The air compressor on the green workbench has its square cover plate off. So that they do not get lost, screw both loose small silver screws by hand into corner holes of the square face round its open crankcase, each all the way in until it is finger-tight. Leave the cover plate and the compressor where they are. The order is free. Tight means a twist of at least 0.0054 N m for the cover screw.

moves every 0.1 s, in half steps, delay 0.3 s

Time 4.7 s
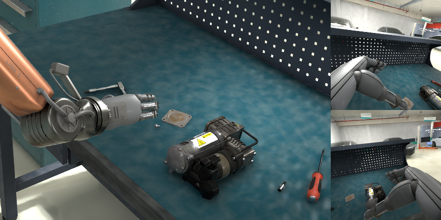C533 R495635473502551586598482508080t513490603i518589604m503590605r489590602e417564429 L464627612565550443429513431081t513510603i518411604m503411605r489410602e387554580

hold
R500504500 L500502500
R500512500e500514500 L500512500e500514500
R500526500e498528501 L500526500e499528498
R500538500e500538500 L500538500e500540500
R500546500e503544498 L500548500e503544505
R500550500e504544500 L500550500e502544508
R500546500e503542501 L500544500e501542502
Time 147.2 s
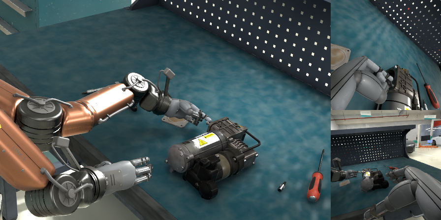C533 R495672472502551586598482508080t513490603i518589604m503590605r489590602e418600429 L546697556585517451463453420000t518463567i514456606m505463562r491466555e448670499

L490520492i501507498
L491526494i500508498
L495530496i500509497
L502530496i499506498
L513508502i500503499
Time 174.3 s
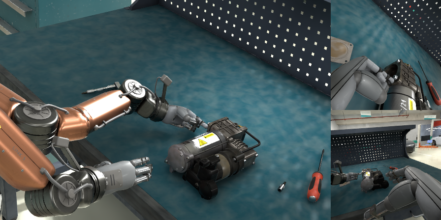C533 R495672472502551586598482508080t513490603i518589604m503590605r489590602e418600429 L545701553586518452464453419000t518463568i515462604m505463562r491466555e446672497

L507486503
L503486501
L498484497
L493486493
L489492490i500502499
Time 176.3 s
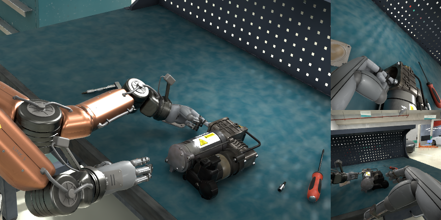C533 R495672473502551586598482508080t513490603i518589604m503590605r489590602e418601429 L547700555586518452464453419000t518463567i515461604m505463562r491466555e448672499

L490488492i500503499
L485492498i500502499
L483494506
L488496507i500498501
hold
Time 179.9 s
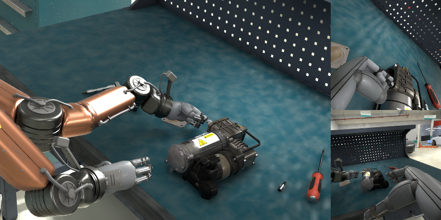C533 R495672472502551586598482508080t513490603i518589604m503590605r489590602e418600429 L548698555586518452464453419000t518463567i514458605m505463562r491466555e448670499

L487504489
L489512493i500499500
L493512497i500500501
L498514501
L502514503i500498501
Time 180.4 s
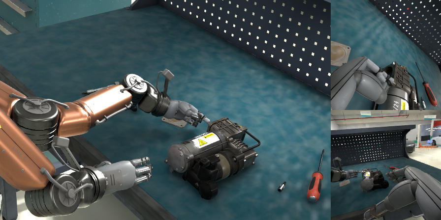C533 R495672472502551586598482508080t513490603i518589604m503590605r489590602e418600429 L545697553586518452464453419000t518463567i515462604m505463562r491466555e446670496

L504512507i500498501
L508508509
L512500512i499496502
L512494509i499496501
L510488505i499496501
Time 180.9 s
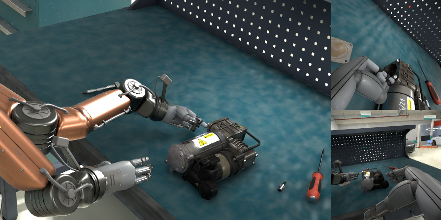C533 R495672472502551586598482508080t513490603i518589604m503590605r489590602e418600429 L545700553586518451464453419000t518463567i515463603m505463562r491466555e446672496

L507486503
L502484499i499496501
L498484497
L493486493
L489492490
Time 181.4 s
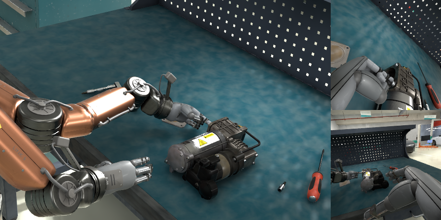C533 R495672473502551586598482508080t513490603i518589604m503590605r489590602e418600429 L548699555586517452464453419000t518463567i514459605m505463562r491466555e448671499

L488498491i499499500
L488506491
L489512493
L490520495
L497516499i499498501
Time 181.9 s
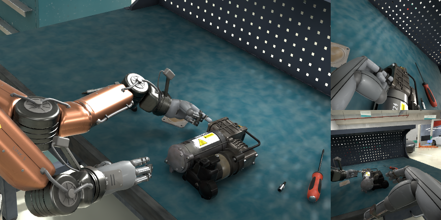C533 R495672472502551586598482508080t513490603i518589604m503590605r489590602e418600429 L546696553586517452464453419000t518463567i514457605m505463562r491466555e447669497

L502514503
L506512506i499497501
L510508508i499496501
L512502509i499496501
L512494509i499497501
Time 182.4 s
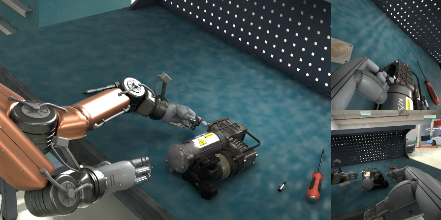C533 R495672472502551586598482508080t513490603i518589604m503590605r489590602e418600429 L545699553586517451464453419000t518463567i515462604m505463562r491466555e446672496

L510490508i499496501
L505488504i500501500
L500486500i500503499
L498484497
L494488494i500502499
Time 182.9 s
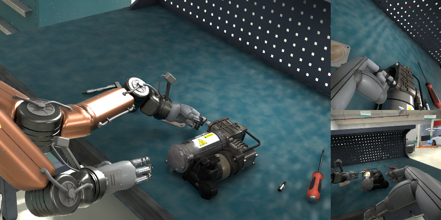C533 R495672472502551586598482508080t513490603i518589604m503590605r489590602e418600429 L548700555586517451464453419000t518463567i514457606m505463562r491466555e448671499

L490492492
L489498490i500501500
L489504490i500499501
L490512492i500500501
L492514495i500501500
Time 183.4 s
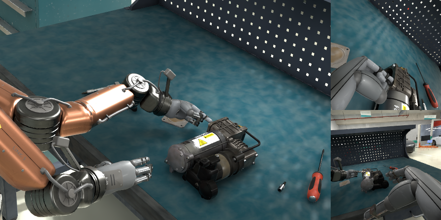C533 R495672473502551586598482508080t513490603i518589604m503590605r489590602e418600429 L547697554586517452464453419000t518463567i514459605m505463562r491466555e447669498

L497514499
L502514503i500501500
L506512506i500499500
L510506508i499497501
L511500510i500498501
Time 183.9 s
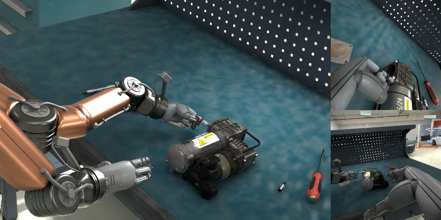C533 R495672472502551586598482508080t513490603i518589604m503590605r489590602e418600429 L545699552586517452464453419000t518463567i515462604m505463562r491466555e446671496

L511494510
L509488506i500498501
L505486501
L502486499
L498486497i499500500
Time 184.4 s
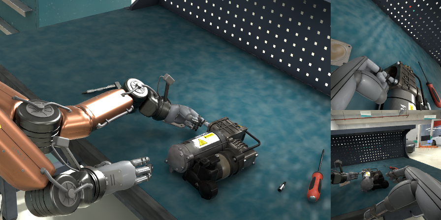C533 R495672473502551586598482508080t513490603i518589604m503590605r489590602e418600429 L547700555586518452464453419000t518463567i515460605m505463562r491466555e448672498

L494486494
L490486492
L487488498i500502499
L486492504
L491496505
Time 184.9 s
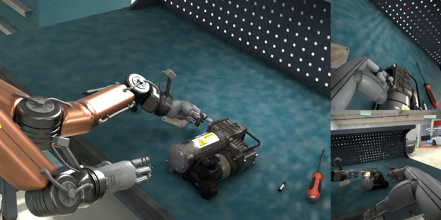C533 R495672473502551586598482508080t513490603i518589604m503590605r489590602e418600429 L547697554586517452464453419000t518463567i514458605m505463562r491466555e448670498

Li500501500
L498500501
Li500501500
L501502502i500499500
L507512512i500499500
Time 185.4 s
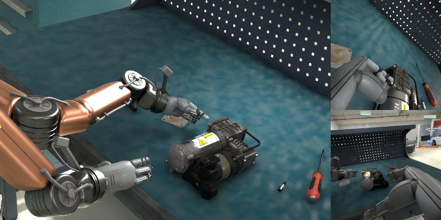C533 R495672472502551586598482508080t513490603i518589604m503590605r489590602e418600429 L545695555586517452464453419000t518463567i514460604m505463562r491466555e447669497

L513522520
L510518517
Li500499501
hold
hold
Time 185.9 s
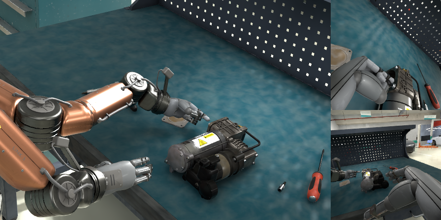C533 R495672472502551586598482508080t513490603i518589604m503590605r489590602e418600429 L546698557586518451464453419000t518463567i515462604m505463562r491466555e449670499

L500486496i499498501
L500476488
L503486486
L504502488
L500506488
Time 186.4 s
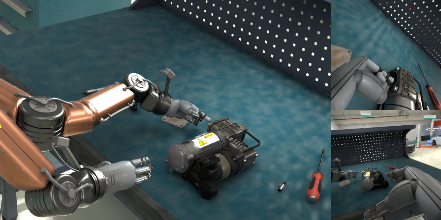C533 R495672473502551586598482508080t513490603i518589604m503590605r489590602e418600429 L547698557586518451464453419000t518463567i515460604m505463562r491466555e449670500

L493502488
L488502488
L488506491
L491512494
L493512497
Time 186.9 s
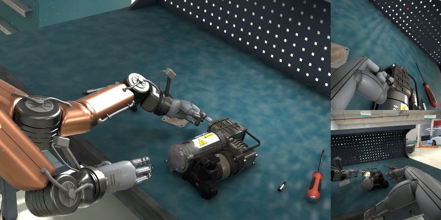C533 R495672472502551586598482508080t513490603i518589604m503590605r489590602e418600429 L547696554586517452464453419000t518463567i514460604m505463562r491466555e447669498

L497512499
L502514503
L506512506
L510508508
L511500510i499497501
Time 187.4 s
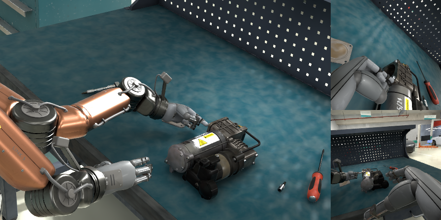C533 R495672472502551586598482508080t513490603i518589604m503590605r489590602e418600429 L545699552586517451464453419000t518463567i515462604m505463562r491466555e446671496

L511494510i499497501
L509488506i500497501
L507486503
L500486500i500501500
L496486498
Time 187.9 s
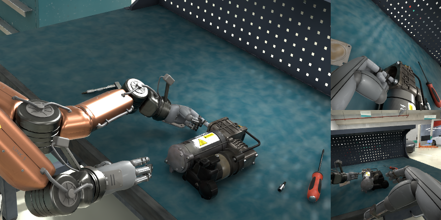C533 R495672472502551586598482508080t513490603i518589604m503590605r489590602e418600429 L547700555586517452464453419000t518463567i514459605m505463562r491466555e448672498

L494488494i500502499
L492492491
L489498490i500502499
L489504490i500503499
L490512492
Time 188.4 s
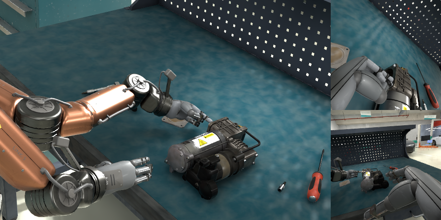C533 R495672473502551586598482508080t513490603i518589604m503590605r489590602e418600429 L547697554586517452464453419000t518463567i514458605m505463562r491466555e448670498

L492514495
L497512499i500499500
L502512503
L505510509i500498501
L508508509i499496502
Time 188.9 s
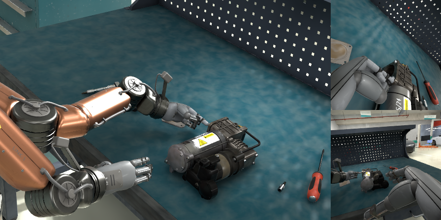C533 R495672472502551586598482508080t513490603i518589604m503590605r489590602e418600429 L545698552586517451464453419000t518463567i515462604m505463562r491466555e446671496

L510500508
L511494507
L509490506
L505488504
L502486499
